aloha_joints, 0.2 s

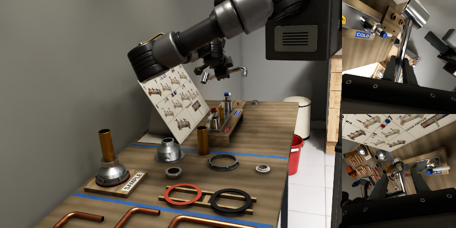R joints 100 36 -111 115 -38 8 -10, 481 -89 271, 0 58 -82, 0 -82 -58, 51. L joints 66 28 -92 128 -27 -34 5, 390 -62 241, 21 -81 -54, 38 -45 81, 16. Torso joints 883. Base. Camera -238 1139 553, 58 -75 -33, -81 -58 -10
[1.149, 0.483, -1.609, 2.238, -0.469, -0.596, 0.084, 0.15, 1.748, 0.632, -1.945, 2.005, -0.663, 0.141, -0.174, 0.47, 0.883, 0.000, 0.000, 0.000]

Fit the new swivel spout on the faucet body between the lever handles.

[1.150, 0.482, -1.609, 2.238, -0.469, -0.597, 0.085, 0.00, 1.684, 0.659, -1.938, 1.985, -0.598, 0.143, -0.228, 0.47, 0.883, 0.000, 0.000, 0.000]
